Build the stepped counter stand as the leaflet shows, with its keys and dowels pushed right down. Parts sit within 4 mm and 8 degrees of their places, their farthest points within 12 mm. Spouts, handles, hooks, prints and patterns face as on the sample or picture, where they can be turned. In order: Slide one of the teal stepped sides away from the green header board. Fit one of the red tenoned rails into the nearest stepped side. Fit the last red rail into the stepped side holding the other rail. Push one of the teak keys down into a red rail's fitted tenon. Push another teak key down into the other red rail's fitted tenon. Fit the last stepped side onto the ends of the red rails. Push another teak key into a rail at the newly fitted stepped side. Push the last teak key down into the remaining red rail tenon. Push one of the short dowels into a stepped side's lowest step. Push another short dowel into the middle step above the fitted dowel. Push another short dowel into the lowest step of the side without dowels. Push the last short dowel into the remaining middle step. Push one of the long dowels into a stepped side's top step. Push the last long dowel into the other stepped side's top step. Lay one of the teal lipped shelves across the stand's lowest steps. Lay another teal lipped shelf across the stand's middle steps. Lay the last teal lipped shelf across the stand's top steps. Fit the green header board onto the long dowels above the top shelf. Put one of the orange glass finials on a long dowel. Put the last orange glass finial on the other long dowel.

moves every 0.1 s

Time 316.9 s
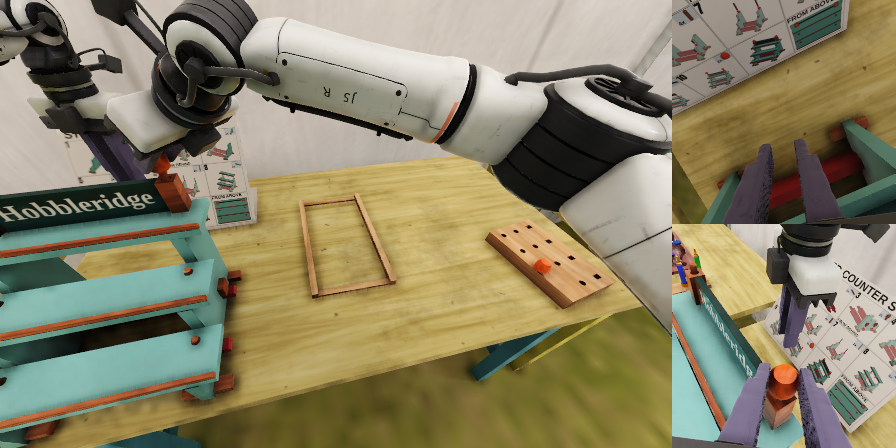C543 R429551337430561538548500588030e547525294 L397576355499600500599501490023e387520281 E503543

R512490494
R520494490e522491501
R522497489500500499500e521493501
R519498490e518497501
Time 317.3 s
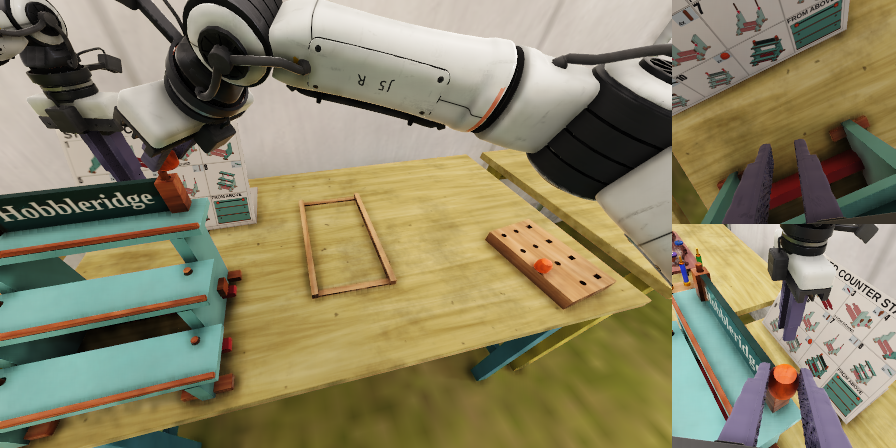C543 R435548333430560538548499588030e555522294 L397576355499600500599501490023e387520281 E503543

R510499494499500499500e510498500
hold
hold
R500500500 L500500500
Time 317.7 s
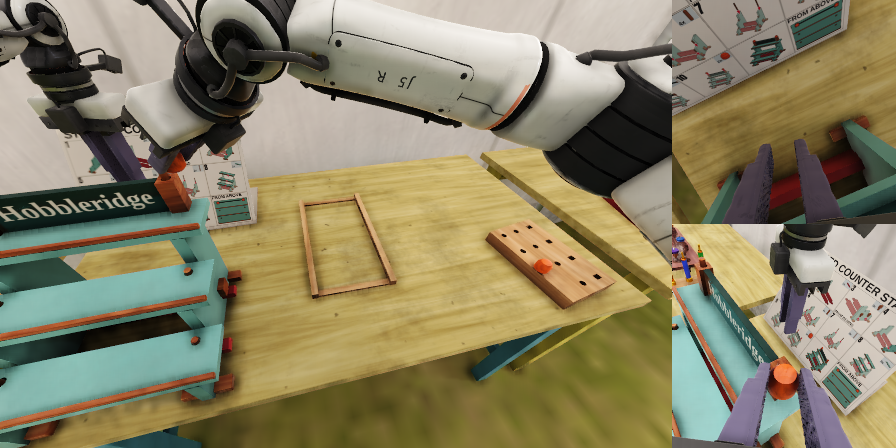C543 R438548331431561538548500588030e557522294 L397576355499600500599501490023e387520281 E503543

R499500501
R493501504
R485502507
R480502510
